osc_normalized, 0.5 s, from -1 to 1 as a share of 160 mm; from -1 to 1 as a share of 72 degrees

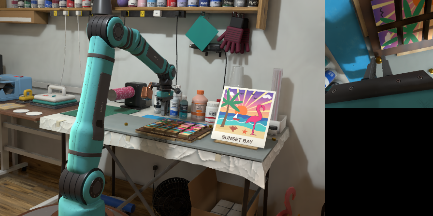R 650 269 69, -1 0 -100, -91 -42 1, 17. Camera -438 -1140 440, 59 78 -19, 80 -60 5

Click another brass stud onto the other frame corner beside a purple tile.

[0.007, -0.006, -0.023, 0.000, 0.000, 0.000, 0.85]
